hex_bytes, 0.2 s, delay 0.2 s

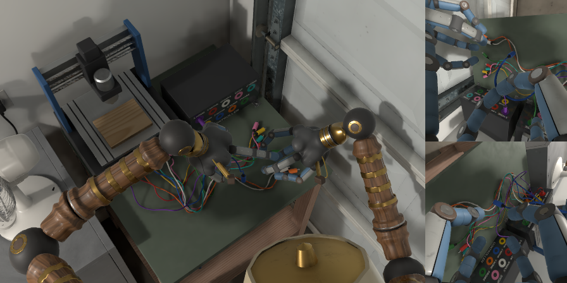R 132 1312 685, -74 67 -4, -51 -52 69, 62, tips 0 -41 179, 41 0 179, 0 41 179, -41 0 179. L 9 1232 667, 42 86 30, -9 37 -93, 0, tips 0 14 160, 130 0 171, 0 -3 161, -122 0 175. Base. Camera 2301, -3 87 50, 100 3 0

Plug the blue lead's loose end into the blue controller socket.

8068067F5800800800AF280080080080080080080080080080080080082E7D0795800800800FFF800800800800800800800800800800800800800800800
